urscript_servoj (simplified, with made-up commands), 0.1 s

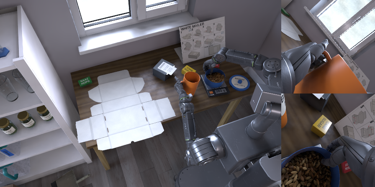R joints 99 32 -116 69 101 -51 15, 637 -188 60, -25 -6 -97, 90 34 -26, 26, tips 13 20 104, 18 59 105, 4 59 105, -10 59 102, -23 61 92. L joints 7 -6 -16 105 -24 -16 109, 593 35 132, 68 -72 12, -72 -69 -7, 0, tips 45 -84 65, 19 -38 47, 4 -37 44, -10 -35 39, -24 -36 47. Torso joints 604. Base. Camera -175 559 1261, 55 -16 -82, -33 -94 -3
right: servoj([1.7274, 0.5547, -2.0256, 1.1962, 1.7681, -0.8968, 0.2589])
right: rq_move(171)
right: set_thumb([0.013, 0.020, 0.104])
right: set_index([0.018, 0.059, 0.105])
right: set_middle([0.004, 0.059, 0.105])
right: set_ring([-0.010, 0.059, 0.102])
right: set_little([-0.023, 0.061, 0.092])
left: servoj([0.1162, -0.1125, -0.2747, 1.8333, -0.4136, -0.2716, 1.8975])
left: rq_move(255)
left: set_thumb([0.045, -0.084, 0.065])
left: set_index([0.019, -0.038, 0.047])
left: set_middle([0.004, -0.037, 0.044])
left: set_ring([-0.010, -0.035, 0.039])
left: set_little([-0.024, -0.036, 0.047])
set_torso([0.604])
set_base([0.000, 0.000, 0.0000])

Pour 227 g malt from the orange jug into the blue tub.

right: servoj([1.7998, 0.5694, -2.0171, 1.2229, 1.7973, -0.9603, 0.2585])
right: set_thumb([0.013, 0.019, 0.104])
right: set_index([0.018, 0.059, 0.106])
right: set_ring([-0.010, 0.058, 0.102])
right: set_little([-0.023, 0.061, 0.091])
left: servoj([0.1154, -0.1130, -0.2750, 1.8350, -0.4120, -0.2749, 1.8986])
left: set_thumb([0.046, -0.084, 0.065])
left: set_index([0.020, -0.039, 0.047])
left: set_middle([0.004, -0.039, 0.045])
left: set_ring([-0.011, -0.037, 0.039])
left: set_little([-0.024, -0.037, 0.047])
set_base([0.000, 0.000, -0.0001])
